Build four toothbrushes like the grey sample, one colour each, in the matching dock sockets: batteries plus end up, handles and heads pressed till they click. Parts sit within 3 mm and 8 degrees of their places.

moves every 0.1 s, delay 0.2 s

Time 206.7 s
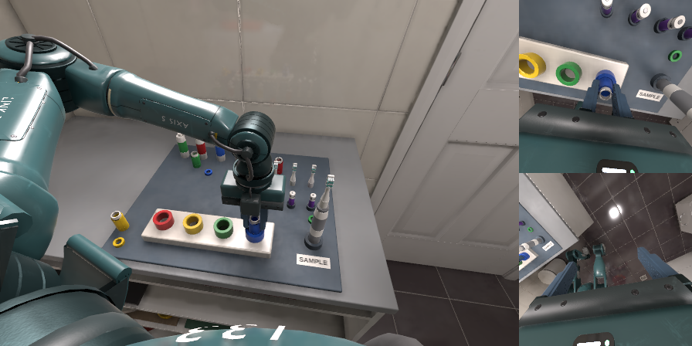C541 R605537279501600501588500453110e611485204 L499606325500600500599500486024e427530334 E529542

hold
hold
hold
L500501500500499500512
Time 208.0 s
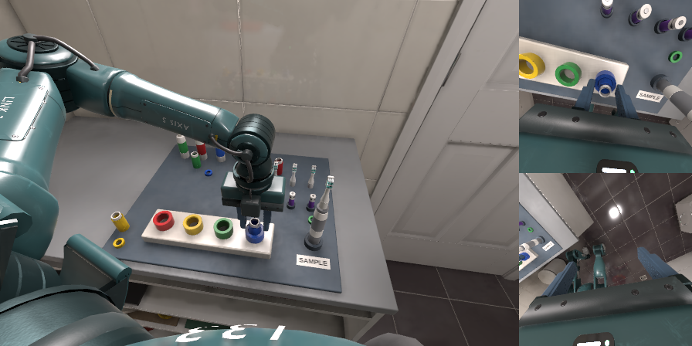C541 R605538279501600501588500453110e611485204 L499603326500600500599500487040e427529333 E529542

L513490545
L513494549
L514496550e520498505
L514498550e522498505
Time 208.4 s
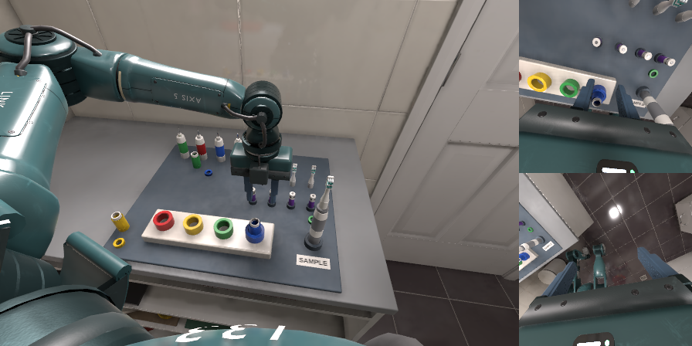C541 R605538279501600501588500453110e611485204 L505597346500600499599500487040e431528335 E529542

L514500550
L514503550
L514507549
L512510544
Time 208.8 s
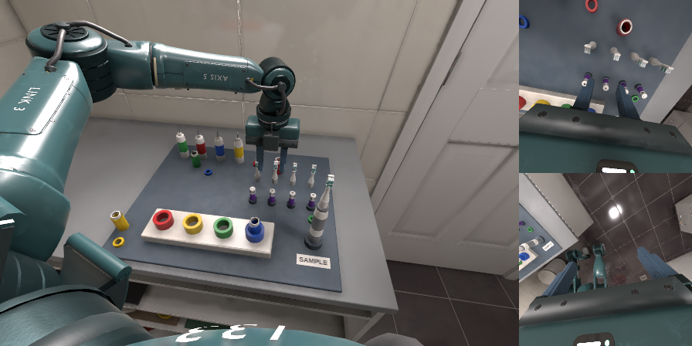C541 R605537279501600501588500453110e611485204 L510596365500600499599500487040e443528338 E529542

L510514536
L506515522
L503514508
L501509502
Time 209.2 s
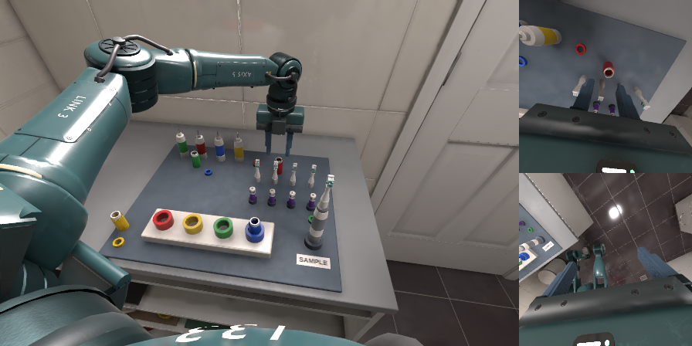C541 R605537279501600501588500453110e611485204 L515601382500600499599500487040e455534339 E529542

hold
hold
hold
hold
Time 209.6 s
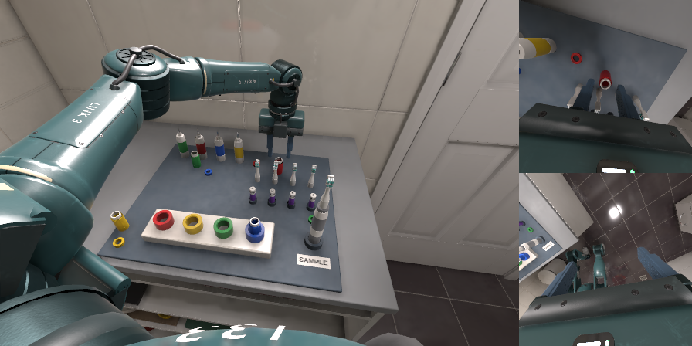C541 R605537279501600501588500453110e611485204 L515604383500600500599500487040e456535339 E529542

L500506500
L500512499
L500517499
L500517499
L500513500
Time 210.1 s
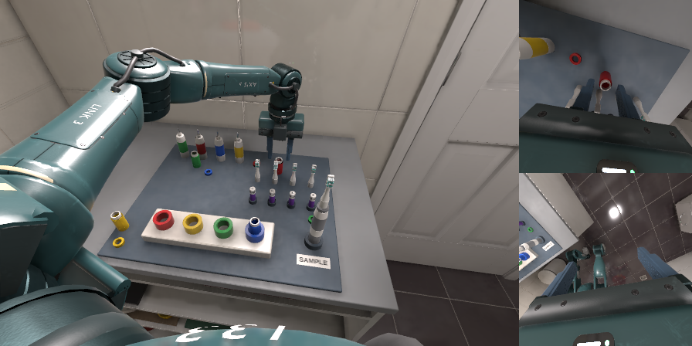C541 R605537279501600501588500453110e611485204 L515607383500600500599500487040e456537339 E529542

L500510500
hold
L500502500
L500500500501500500460
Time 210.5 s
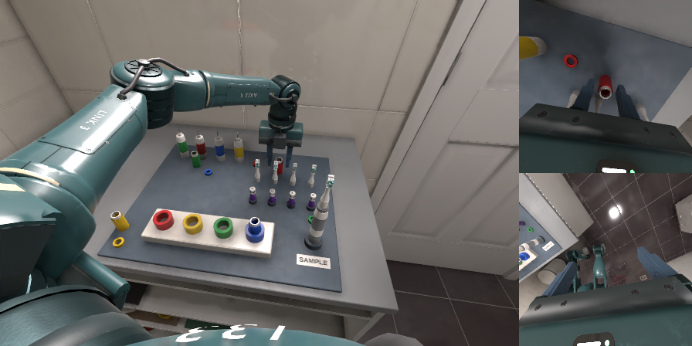C541 R605537279501600501588500453110e611485204 L515613383500600500599500487040e457539339 E529542

hold
hold
hold
hold
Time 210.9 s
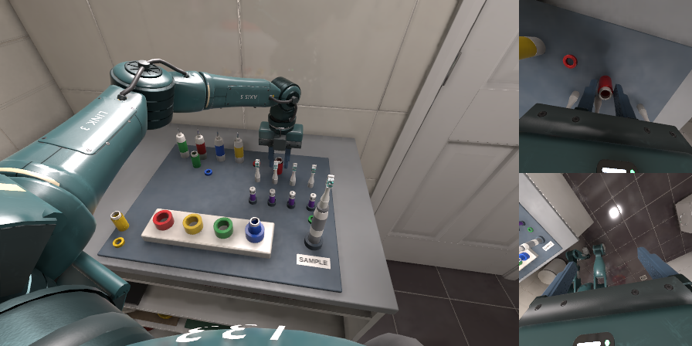C541 R605537279501600501588500453110e611485204 L515613383500600501599500487024e456539339 E529542

hold
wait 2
L500492500
L500482500
L498468498
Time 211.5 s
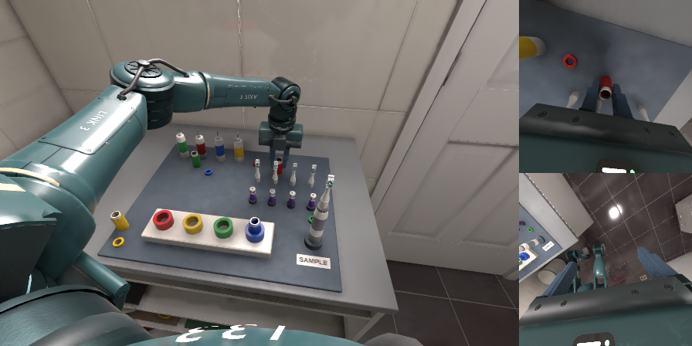C541 R605537279501600501588500453110e611485204 L515610383500600501599500487023e456539339 E529542

L494459495
L485457489e477473497
L475462482499500500500e466476495
L467469476
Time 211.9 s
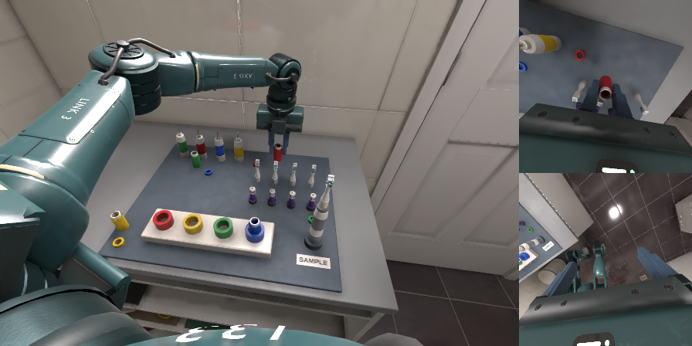C541 R605537279501600501588500453110e611485204 L512596381500600501599500486023e450530338 E529542

L462478472
L460485470
L459490469
L457494468
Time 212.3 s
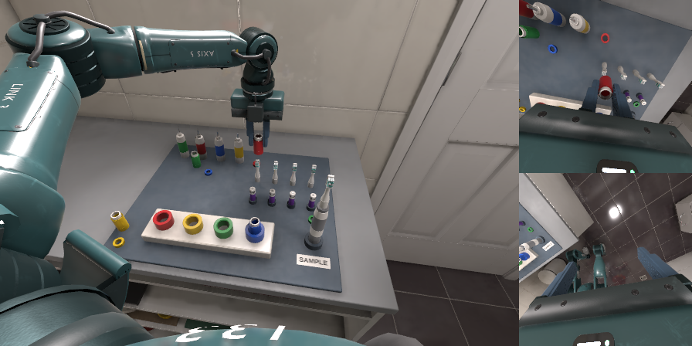C541 R605537279501600501588500453110e611485204 L496585369501600501599500487023e429525334 E529542

L456497468
L456500468499501500500
L457503468
L457506469
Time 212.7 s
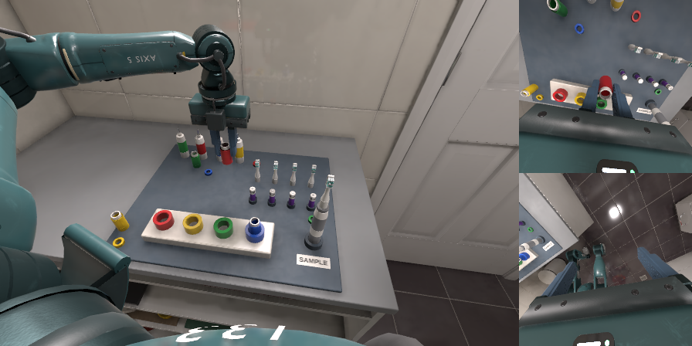C541 R605537279501600501588500453110e611485204 L478583355501600501599499486023e409528323 E529542

L457509468
L458513469
L459517470
L465521475
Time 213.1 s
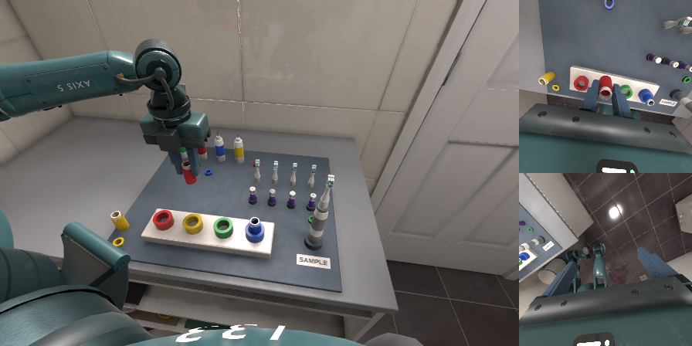C541 R605537279501600501588500453110e611485204 L457587339501600501599499486023e391536307 E529542

L472524480e482519464
L484522488
L495516496
L499509499
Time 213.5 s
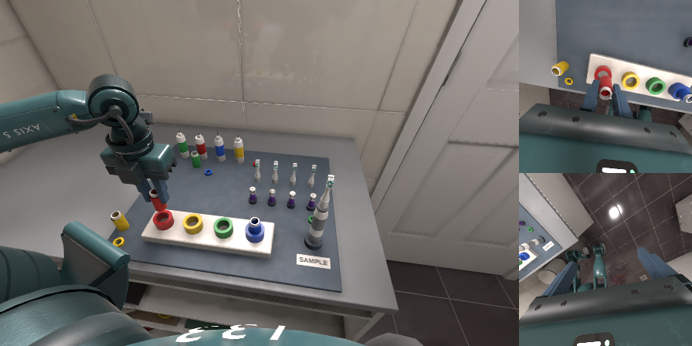C541 R605537279501600501588500453110e611485204 L447596332501600500599499486023e383544292 E529542

hold
hold
hold
hold
L500505501
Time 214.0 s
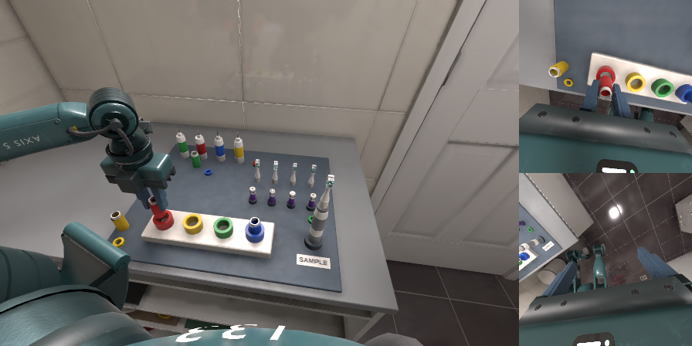C541 R605537279501600501588500453110e611485204 L447598332501600500599500486023e383544292 E529542

L500510501
L500510501
L501509501
L500511500
